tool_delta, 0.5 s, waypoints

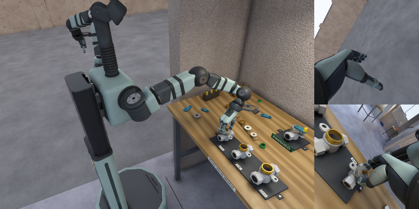R 305 731 765, 1 100 0, -86 1 -51, 34, tips 13 15 104, 19 62 106, 4 61 106, -8 36 47. L -548 491 1411, -1 100 2, 23 2 -97, 81, tips 13 10 103, 18 -89 104, 3 -89 105, -11 -90 102. Base. Camera 810, -4 58 81, 100 7 0

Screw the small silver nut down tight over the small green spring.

R500501499500500500517t500491500i501510500m501511499r500499505 L500500500 B500500500
